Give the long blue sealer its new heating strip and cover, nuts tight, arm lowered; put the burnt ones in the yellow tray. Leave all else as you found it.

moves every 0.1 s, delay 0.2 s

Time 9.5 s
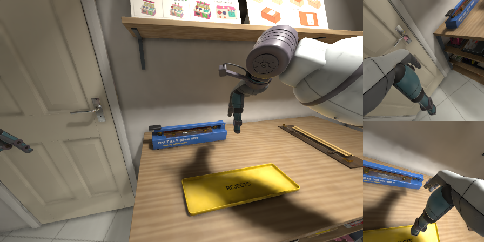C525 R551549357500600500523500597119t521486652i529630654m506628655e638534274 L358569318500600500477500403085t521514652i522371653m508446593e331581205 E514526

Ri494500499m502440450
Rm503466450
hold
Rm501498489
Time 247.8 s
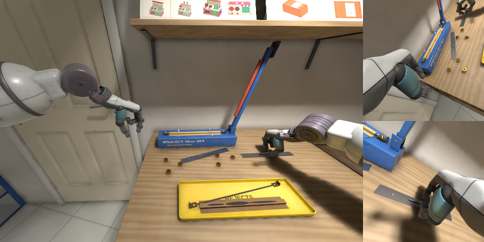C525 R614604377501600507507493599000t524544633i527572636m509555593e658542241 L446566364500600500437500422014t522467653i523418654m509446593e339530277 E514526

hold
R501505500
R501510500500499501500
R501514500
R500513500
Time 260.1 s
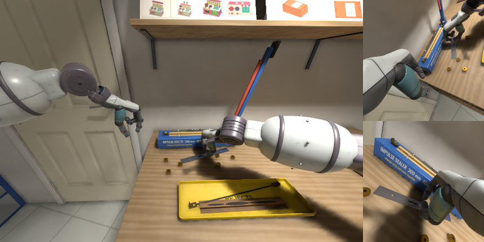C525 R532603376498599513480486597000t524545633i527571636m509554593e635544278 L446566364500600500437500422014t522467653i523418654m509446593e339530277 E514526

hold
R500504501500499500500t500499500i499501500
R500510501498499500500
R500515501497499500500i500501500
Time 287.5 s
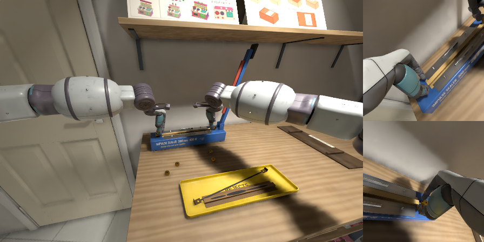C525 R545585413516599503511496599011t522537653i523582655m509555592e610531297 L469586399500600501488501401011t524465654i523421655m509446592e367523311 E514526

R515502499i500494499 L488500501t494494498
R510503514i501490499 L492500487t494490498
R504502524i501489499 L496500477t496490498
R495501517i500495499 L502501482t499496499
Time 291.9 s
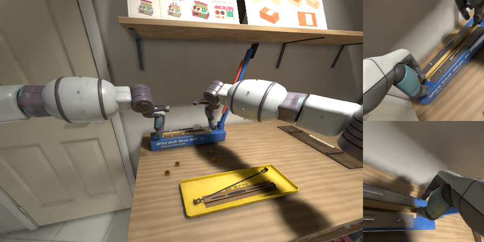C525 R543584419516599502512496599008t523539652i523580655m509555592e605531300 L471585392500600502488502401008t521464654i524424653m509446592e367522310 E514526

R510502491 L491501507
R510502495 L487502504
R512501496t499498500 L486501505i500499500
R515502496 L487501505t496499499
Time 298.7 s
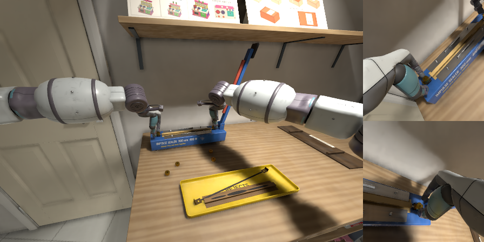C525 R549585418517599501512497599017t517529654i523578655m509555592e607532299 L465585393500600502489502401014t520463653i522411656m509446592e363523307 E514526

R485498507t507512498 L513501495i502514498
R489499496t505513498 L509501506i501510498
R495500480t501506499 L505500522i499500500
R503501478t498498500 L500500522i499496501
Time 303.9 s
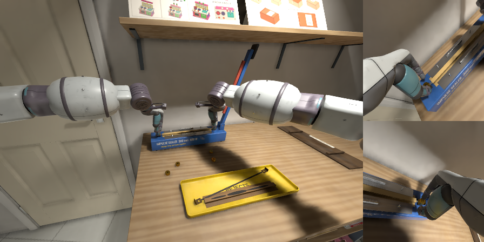C525 R549583412517599503512495599012t522536653i523582655m509555592e612530296 L465585400500600502488502401015t524469654i523420655m509446592e365523309 E514526

R495507510 L503501483t499498499
R497507504i499506502 L510501493t501501500
Ri499504501 L514502496i501509499
Ri499503501 L516501494i502511498
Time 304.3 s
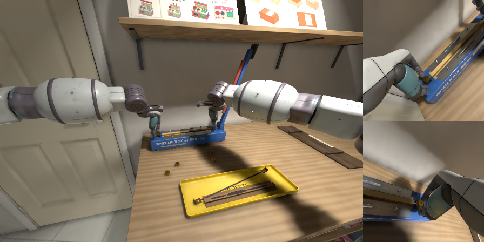C525 R549585415517599502513496599010t522536653i523578654m509555593e610531298 L464585393500600503489503401013t520463653i522412656m509446592e362523307 E514526

Ri500501500 L516499492i502513498
L512498497i502514497e508500507
Re500496500 L507499513i501507499e510501510
L502501524i499498501e510501509
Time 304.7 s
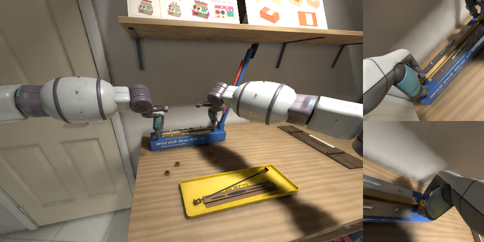C525 R549585415517599501513496599011t522536653i523581655m509555593e609531298 L470585392500600502488502401010t521464653i524421654m509446592e365522309 E514526

L496502519i499495501
L491502509
L488500504
L486500504
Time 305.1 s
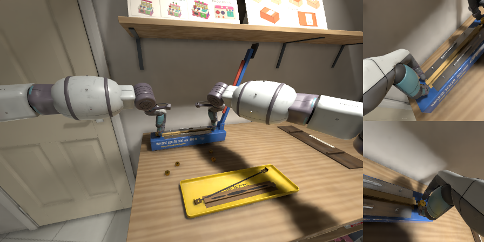C526 R548586415517599501513497599011t522536653i523581655m509555593e609530297 L470586398500600501488501401010t521464653i523421655m509446592e367522311 E514526

L486501505
L489503503t494498499
L496505495t494496499
L502506489t493495499
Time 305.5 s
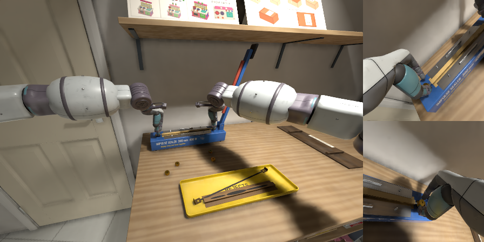C525 R548585415517599502513496599012t522536653i523581655m509555592e609531298 L465585400500600502488502401014t525468654i523420654m509446592e365523309 E514526

L504504491t497495499
Lt500498500
Lt502501500
hold
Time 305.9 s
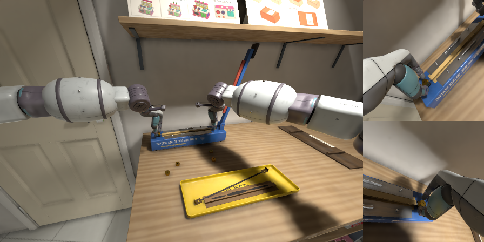C525 R549585415517599501513496599011t522536653i523581655m509555592e609531298 L466586396500600502488502401009t519463653i523420655m509446592e364523308 E514526

Rt500502500i500499500 Lt502499500i500501500
Rt500504500i500496500 Lt501496500i500504500
hold
Rt500504500i501496500 Lt500497500i500499500
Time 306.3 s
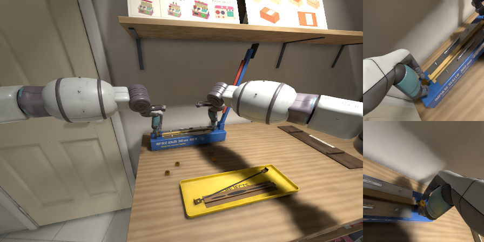C525 R549585415517599501513496599009t522538653i523580655m509555592e609531298 L466586396500600502488502401008t521462653i523421655m509446592e364523308 E514526

Rt499500500i500499500 Li501504499
Rt500507498i501492498m500500498 Lt501492498i502511497m500500497
Rt501513496i502486496m500499496 Lt502486496i503517495m500501496
Rt502516495i503483494 Lt502485495i503517495m500500496
R500500500500501500500m500500496 L500500500500502500500t502484495i502517495m500500496
R501500501500505500500t502516496i502483495m500500496 L500500500500506500500m500500496
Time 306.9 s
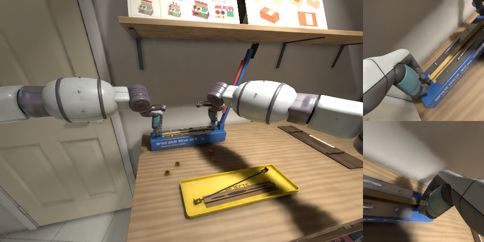C525 R549585415517599501513496599005t521540653i524577655m509554590e609531298 L466586396500600502488502401004t521460653i524423654m509447589e364523308 E514526

R501500501500510500500t502516495i502484495m500500496 L500500501500510499500t502486496i502516495m500500496
R501500501500514500500m500500496 L499500501500514499500t501490498i502511497m500500496e493508495
R501501501500516500500 L499500501500516500500t501489497i502511497m500500496
R501501501500516500500m500500496 L500501500500516500500t500488496i502512496m500500496
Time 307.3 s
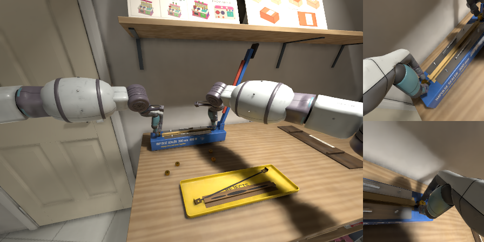C525 R549585415516599500522497597005t521540653i524576654m509554585e606530300 L466586397501600502478502402004t522460653i524423655m509446584e362524307 E514526

R501501500500516500500 L500500500500516499500t500486496i502514496m500499497
R501500500500516499500t503517495m500501497e483495508 L500500501500515499500
R500500501500513499500 L500500501500513499500t499486495i502515495m500498499
R500500500500507499500 L501500500501508500500t499485495i503516495
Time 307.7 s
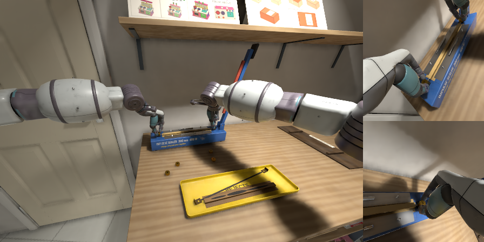C525 R549586415515599496545497589005t521540653i524576654m509554581e600530303 L466586397501600501456502410004t524459653i524423655m509446580e360526305 E514526

R501501500t504515496i502487496m500501499 L501501500t498485495
Rt505517495i503485495 L501501500500500500500
Ri502485495
R501501500500502500500
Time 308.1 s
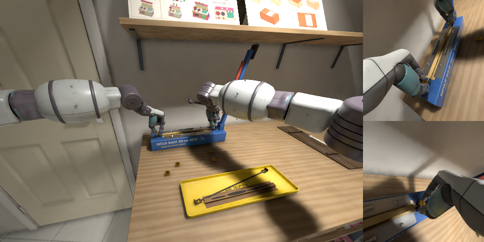C525 R549586416515599495553496585006t520540653i524576654m509556579e598530304 L466587397501600502447502415004t524459653i524424655m509444579e360526305 E514526

R501502500500507500500
R501502500499512500500
R501502500499514500500
R501502499499513499500
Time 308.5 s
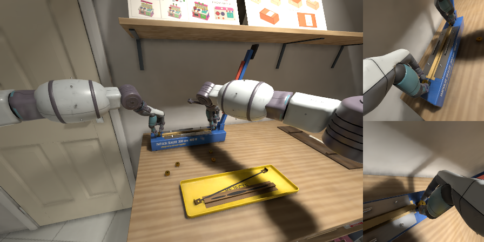C525 R549586416515599494558496581006t520540653i524576654m509556579e595530305 L466587397501600502448502415004t524459652i524424655m509444579e360526305 E514526

R502503499500508499500
Lt497487496i502515495
Rt505513496i502488496 Lt497492498i502510497
R501506500499500500500t504506498i501492498m500500501 Lt497497499i501506498m500501502
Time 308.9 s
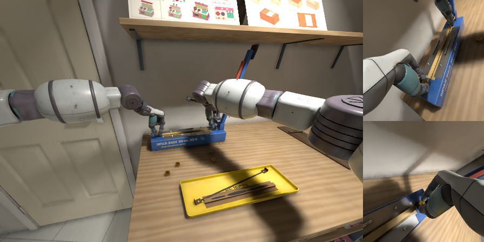C525 R549585416514599492569496572002t521543652i524574654m509556579e591530307 L466587397501600502448502415004t523458652i524424655m509444579e360526305 E514526

Rt500502500i501492498m500499502 Lt498499500i500503499m500501504
Rt500503499i502491497 Lm500501505
R500506500 Lt500498500i500501500m500500502
R500504500t499498501i500496499m500499503 L500501501t500499500m500500498
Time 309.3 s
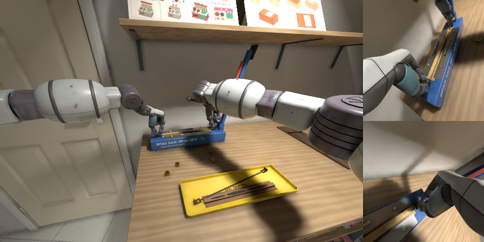C525 R549585416514599491569496572000t523549650i524573654m509555580e591530307 L466586397501600502447502415003t521459652i524426654m509445582e360526305 E514526

R499502501499497500500t498491502i499503500m500499505 L500499501499498500500i501500500
R499502500499491500500t499487503i499508501m500500510e510496495 L499500501499492500500t500500499
R499502499500485500500t499485503i499509501 L499500501500486500500t500501500i500499500m500499499
R499503498500482500500t499484503m500500506 L500501500500483500500
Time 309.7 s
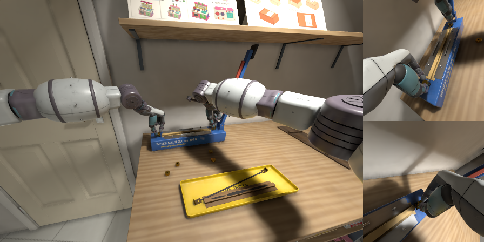C525 R549585416514599491568497574000t522547651i524574654m509554584e592529306 L466586397501600501449502414003t521459653i525425654m509445581e360526305 E514526

R500503499500481501500m500500503 L501501500500483501500t500502500i500498500m500500499
R500501500500480501500t500499500i499500500 L501502500500483501500i500498500e508497507
R500501500500480501500t501503500i500499500 L500501500500482501500
R499500500500481501500t500503500 L500502499500482500500
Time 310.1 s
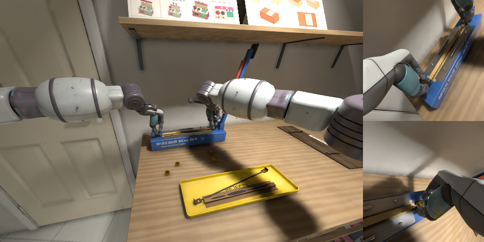C525 R549585415516599495547497588016t521532654i523582655m509554592e601529302 L466585397501600502471502404006t521460652i525424654m509445580e362524307 E514526

R499501499500481501500t500502500 L501502499500483501500i500501500
R501501499500481501500e518501490 L500502500500483501500
R501502500500481501500 L500502500500483501500
R500501500500482501500 L500503500499483500500
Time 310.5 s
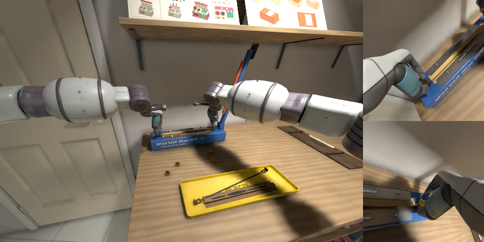C525 R549585415517599500520497598013t521535653i523581655m509554593e608531298 L466586397501600502497502400007t521461652i524423654m509445580e366522310 E514526

R499501499501482501500 L500502500499483501500i500502499e514498511
R501502499500481501500 L500503500500484501500
R501503500500482500500 L501502500500486501500
R501501500500483500500e508504495 L501502500500489501500
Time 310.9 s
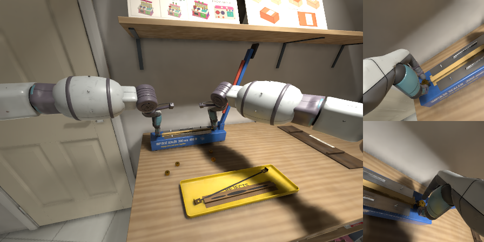C525 R549585415516599505493497600012t521535653i523581655m509554593e614533295 L466586397500600502522502403007t521461652i524423654m509445580e371521314 E514526

R500501499500485501500 L500501499500493501500
R500501500500489501500 L500501499500496500500
R500502500500492501500 Lt500498499i499503499
R500501500 L500501500
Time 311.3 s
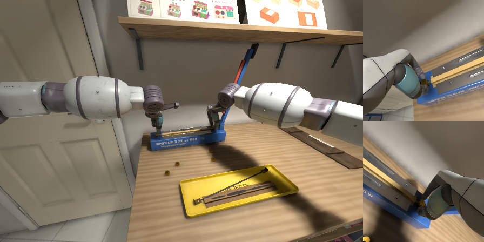C525 R549586415515599508469497595012t521535653i523581655m509554593e617535293 L466587397500600502536502407008t521462652i524423654m509445580e374520316 E514526

hold
R500500500500500500500 Li500503500
hold
Rt500503500i500498500 Lt502499500i500501500m499501513
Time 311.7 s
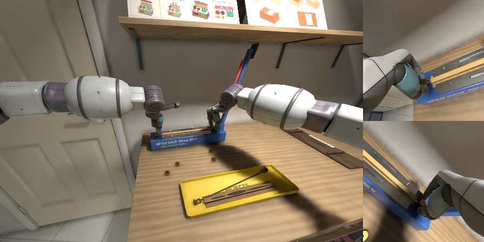C525 R549587415514599509464496593012t521535653i523581655m509554593e618536293 L466587397500600502536502407007t520462652i524423654m509445580e374520316 E514526

Rt500506500i500496500 Lt502493499i501506498m499501510
Ri500496500 Lt502487497i502512496m500500503
Rt500505500i501496500 Lt501486497i502513496m500500496
Rt500504499i500496499 Lt501486496i502514496
Rt501510497i502490497m500500497 Lm500500496
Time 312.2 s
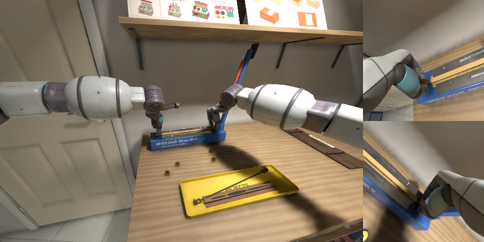C525 R549587415514599509464496593007t521539654i523578655m509554593e617536293 L466587397500600502536502407005t521460652i524423654m509446587e374520316 E514526

Rt502517495i503484495m500499496 Lm500500496
Rt502517494i503484494 Lm500500496
R499499500500501500500t501518494i502483494m500500496 L499500499499502500500
R498499500500505500500i502483495m500500496 L499501499499506500500m500499498
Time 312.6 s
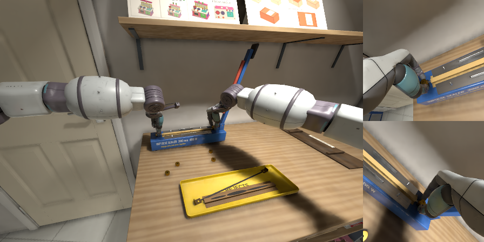C525 R549587415514599509465496593004t522541653i524577655m509554589e617536293 L466587397500600502536502407004t521460652i524423654m509446582e374520316 E514526

R498498500500510499500m500500496 L499501499500511500500
R498498500500514499500m500500496e493491504 L498500499500514500500
R499498500500516500500 L498500499500516500500m500499499
R499498500500516500500t505518495m500500496 L499500499500517500500
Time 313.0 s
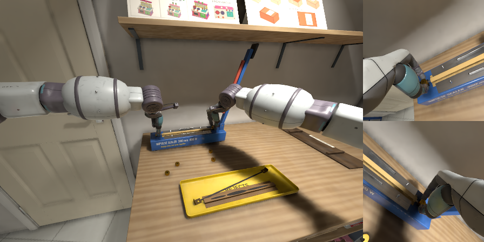C525 R549587415515599507474497596004t520541653i524576655m509554585e616534294 L466587396499600502526502403005t521459652i524423654m509445580e371520314 E514526

R499498501500516499500 L499500499500517499500e486508490
R499498501500516499500 L499500499500516499500
R499498500500513499500m500501498 L499500500500513499500
R500498500500507500500 L500500500500508499500t498488496i503515495
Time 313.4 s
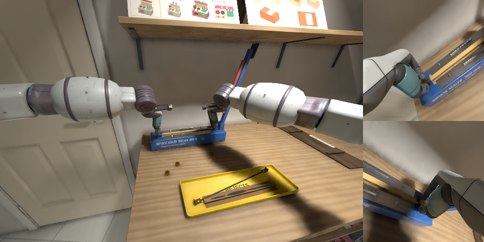C525 R548586415516599504497497600004t519540653i524576655m509554580e612532296 L466587396500600501503501400005t523459652i524423654m509444579e366522310 E514526

R500499500500503500500 L500500499500503500500
hold
hold
Rt504512497i501490497m500501500 Lt498492498i501510497
